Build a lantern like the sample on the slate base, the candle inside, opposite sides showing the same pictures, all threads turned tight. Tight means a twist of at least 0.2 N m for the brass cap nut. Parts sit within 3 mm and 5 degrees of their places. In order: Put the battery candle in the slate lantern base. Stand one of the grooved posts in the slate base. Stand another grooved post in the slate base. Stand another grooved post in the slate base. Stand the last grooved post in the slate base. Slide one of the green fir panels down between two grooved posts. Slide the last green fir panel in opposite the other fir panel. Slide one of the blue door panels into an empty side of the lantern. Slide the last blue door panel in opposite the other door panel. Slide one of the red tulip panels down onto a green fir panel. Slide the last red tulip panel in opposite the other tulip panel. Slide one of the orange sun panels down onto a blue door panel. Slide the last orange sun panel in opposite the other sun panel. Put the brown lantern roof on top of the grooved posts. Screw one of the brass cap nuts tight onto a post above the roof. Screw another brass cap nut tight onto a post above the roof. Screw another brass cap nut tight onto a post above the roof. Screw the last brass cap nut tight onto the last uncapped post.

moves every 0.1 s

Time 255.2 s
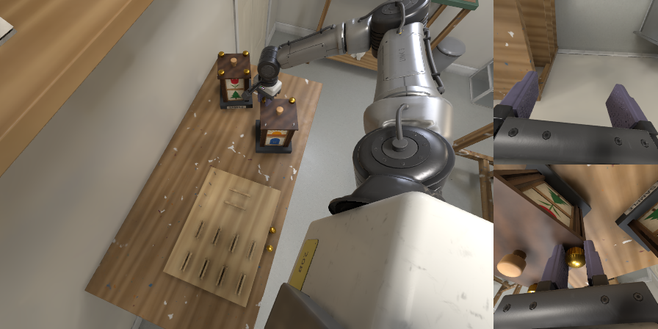C569 R520663384500600500431500572025e587575362 L414646135500600500453500412094e466565082 E438568

R500500500500558500500
R500500500500555500500
R500500500500535500500
R500500500500514500500
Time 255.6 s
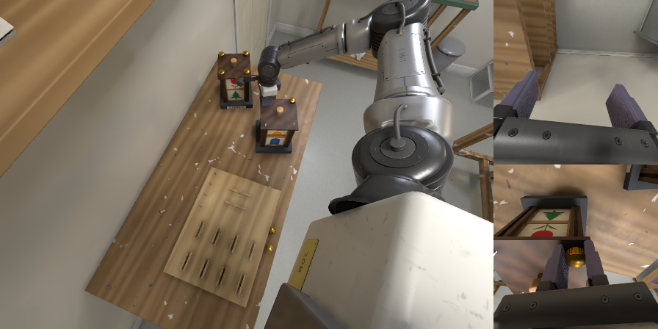C569 R520663384500600500485500599025e587575361 L414646135500600500453500412094e466565082 E438568

hold
hold
R500500500500502500510
R500500500500500500507
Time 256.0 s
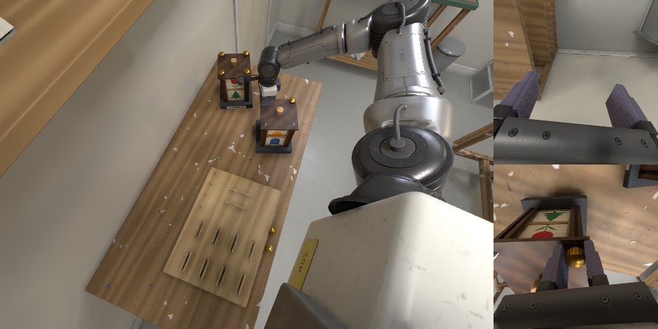C569 R520663384500600500488500599025e587575361 L414646135500600500453500412094e466565082 E438568

R500500500500479500500
R500500500500456500500
R500500500500444500500
R500500500500442500500
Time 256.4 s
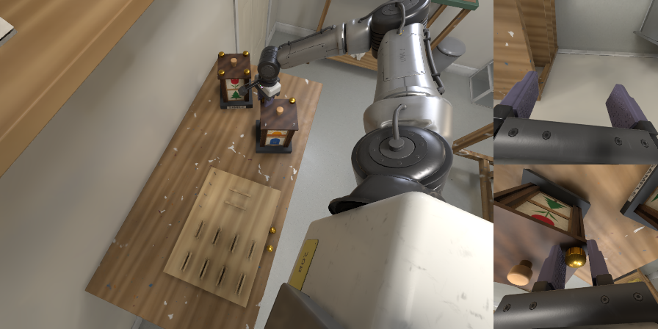C569 R520663384500600500434500575032e587575361 L414646135500600500453500412094e466565082 E438568

R500500500500441500500
R500500500500441500500e498498502
R500500500500441500500
R499499501500442500500
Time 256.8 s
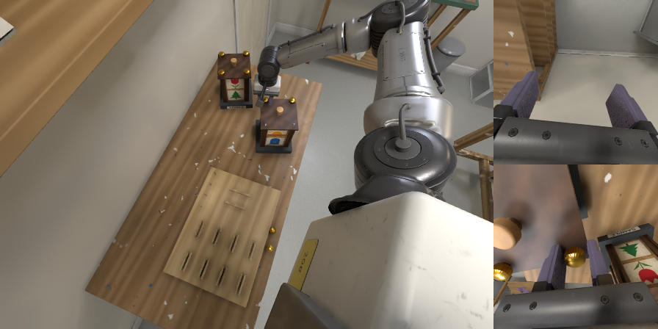C569 R520663384500600500401500511032e586574362 L414646135500600500453500412094e466565082 E438568

R501500500500441500500
R500500500500441500500
R500500500500441500500
R500500500500442500500
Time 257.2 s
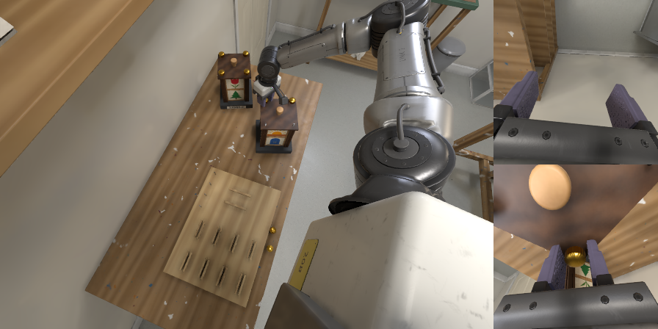C569 R520663384500600500433500426032e587575362 L414646135500600500453500412094e466565082 E438568

R500500500500442500500
R500500500500441500500
R500500500500441500500
R500500500500441500500
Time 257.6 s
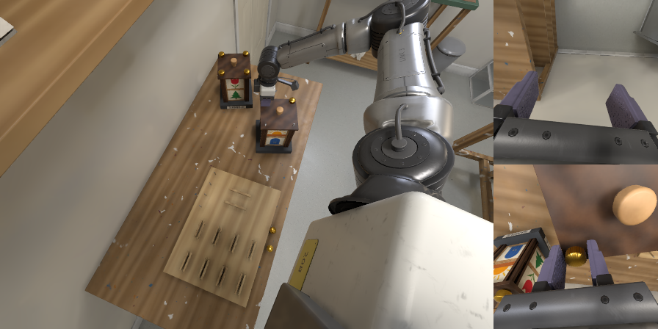C569 R520663384500600500510500401032e587575361 L414646135500600500453500412094e466565082 E438568

R500500500500441500500
R500500500500442500500
R500500500500442500500
R500500500500442500500
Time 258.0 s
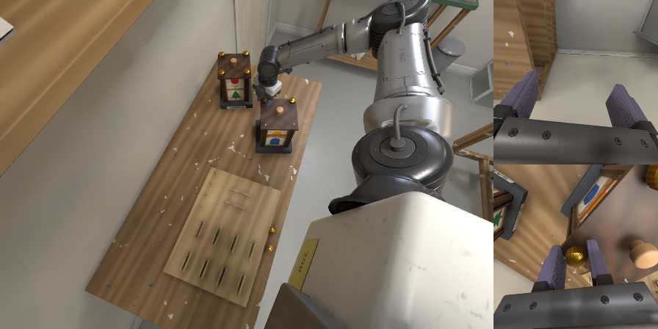C569 R520663384500600500580500441032e587575361 L414646135500600500453500412094e466565082 E438568

R500500500500441500500e499497502
R500500500500445500468
R499499500500463501500
R501501500500486500500
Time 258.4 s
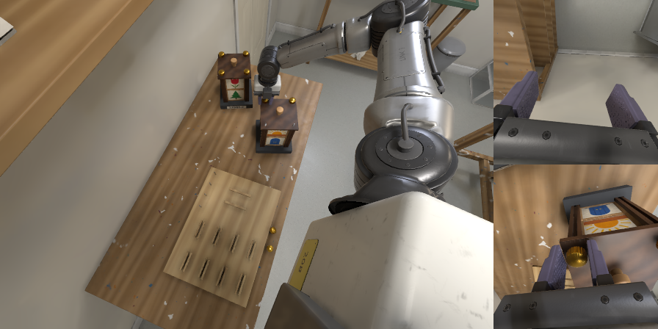C569 R520663384500600500600500500030e586574362 L414646135500600500453500412094e466565082 E438568

R501500500500518500500
R500500500500543500500
R499500500500556500500
R499500500500558500500
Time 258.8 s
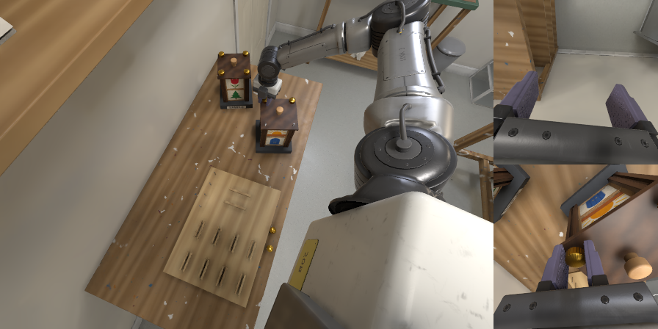C569 R520663384500600500583500444025e586574362 L414646135500600500453500412094e466565082 E438568

R499500500500559500500
R499500500500559500500
R499500500500559500500
R499500500500559500500
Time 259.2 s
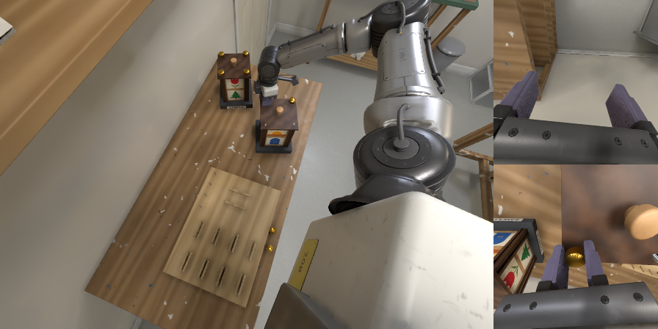C569 R520663384500600500513500401025e587575361 L414646135500600500453500412094e466565082 E438568

R499500500500558500500
R499500500500558500500
R499500500500558500500
R499500500500559500500
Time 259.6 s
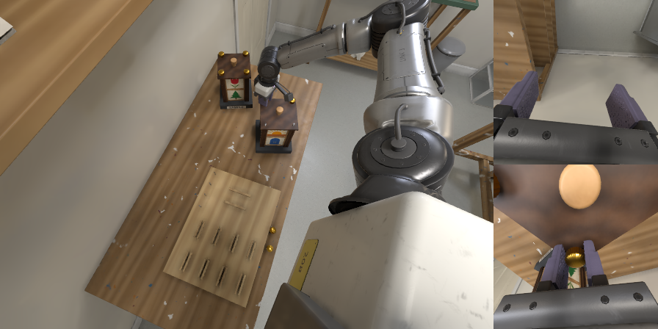C569 R520663384500600500444500417025e587575361 L414646135500600500453500412094e466565082 E438568

R499500500500559500500
R499500500500559500500
R499500500500559500500e498497502
R499500500500559500500
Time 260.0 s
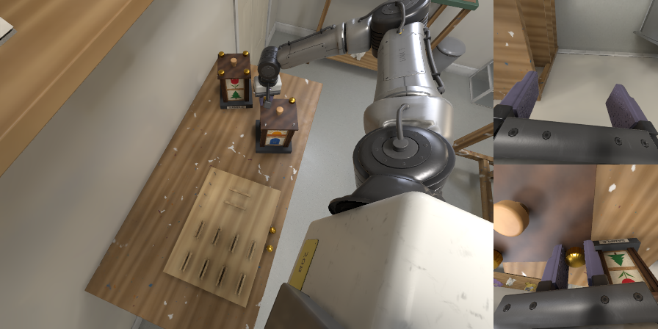C569 R520663384500600500400500497025e587575361 L414646135500600500453500412094e466565082 E438568

R499500500500559500500
R499500500500558500500
R499500500500558500500
R499500500500559500500
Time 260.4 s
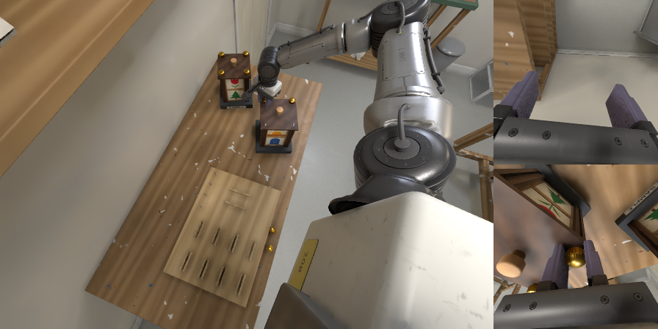C569 R520664384500600500430500572025e586575362 L414646135500600500453500412094e466565082 E438568

R499500500500559500500
R499500500500555500500
R499500500500536500500
hold
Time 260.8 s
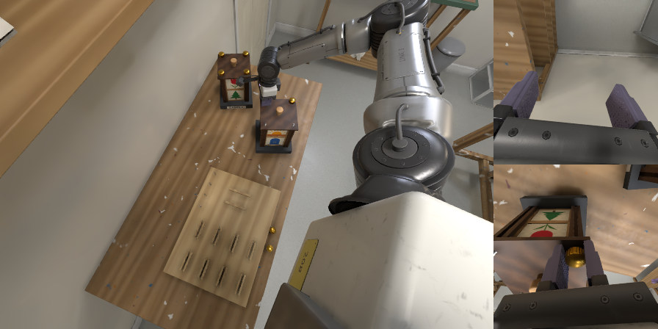C569 R520664384500600500486500599025e586575361 L414646135500600500453500412094e466565082 E438568

hold
hold
R499500500500502500510
R499500500500500500507
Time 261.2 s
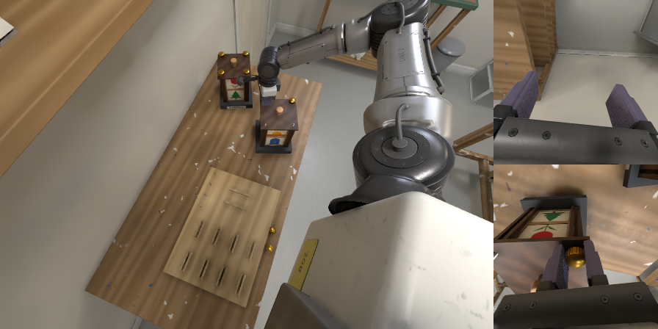C569 R520664384500600500488500599025e586575362 L414646135500600500453500412094e466565082 E438568

R499500500500479500500
R499500500500456500500
R500500500500443500500
R501500500500441500500
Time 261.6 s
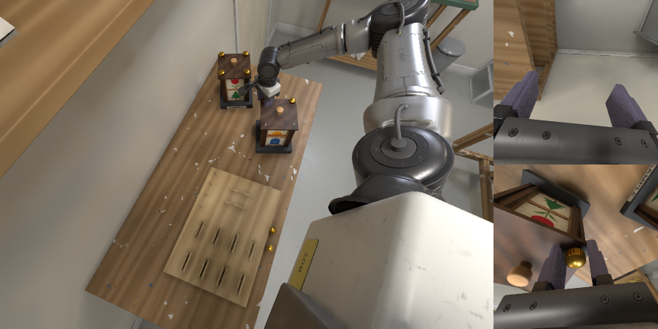C569 R520664384500600500434500575032e587575362 L414646135500600500453500412094e466565082 E438568

R501500500500441500500
R500500500500441500500
R500500500500442500500
R500500500500442500500
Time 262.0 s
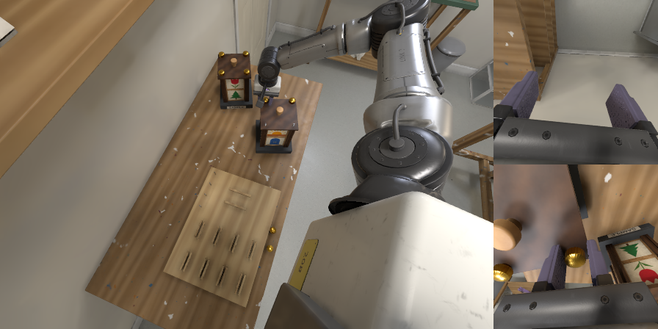C569 R520664384500600500400500501032e587575361 L414646135500600500453500412094e466565082 E438568

R500500500500442500500
R500500500500441500500
R500500500500441500500e499497502
R500500500500441500500
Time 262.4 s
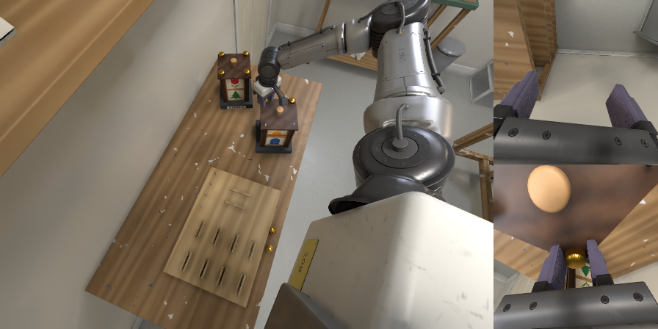C569 R520664384500600500432500426032e587575361 L414646135500600500453500412094e466565082 E438568

R500499501500442500500
R501500500500442499500
R500500500500441500500
R499500500500441500500
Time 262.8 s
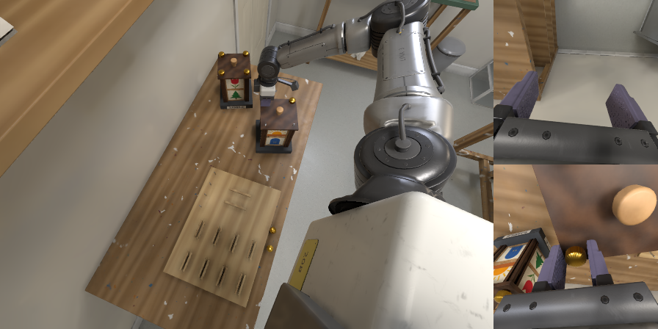C569 R520663384500600500509500400032e586575362 L414646135500600500453500412094e466565082 E438568

R500500500500442500500
R500500500501442500500
R500500500500442500500
R500500500500442500500
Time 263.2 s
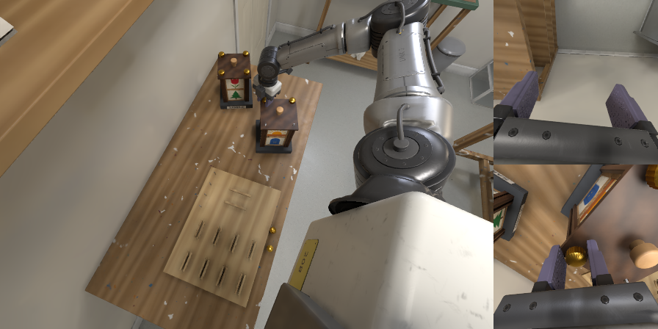C569 R520663384500600500580500439032e586575362 L414646135500600500453500412094e466565082 E438568

R500500500500441500500
R500500500500444500468
R500500500500463500500
R500500500500486500500
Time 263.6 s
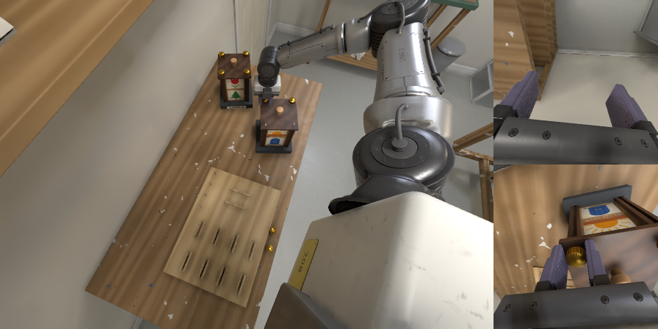C569 R520663384500600500600500499026e586575362 L414646135500600500453500412094e466565082 E438568

R500500500500516500500
R499500500500540500500
R499500500500552500500
R499500500500554500500
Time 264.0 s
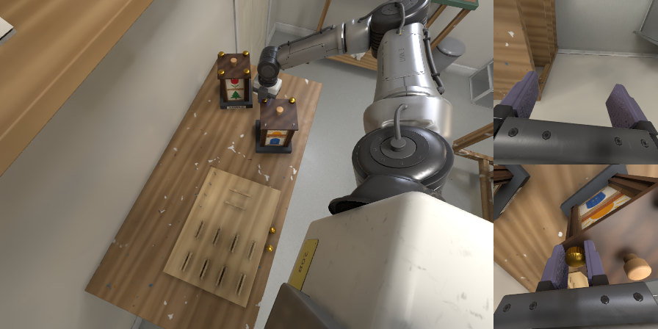C569 R520663384500600500585500447025e587575361 L414646135500600500453500412094e466565082 E438568

R499500500500554500500
R499500500500554500500e499496502
R500500500500554500500
R499500500500554500500
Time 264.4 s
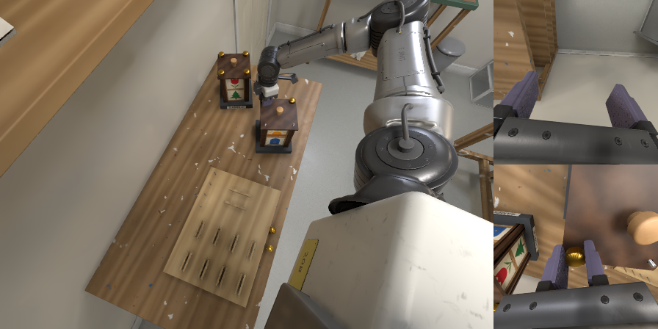C569 R520663384500600500524500403025e586574362 L414646135500600500453500412094e466565082 E438568

R499500500500554500500
R499500500500554500500
R499500500500554500500
R500500500500555500500
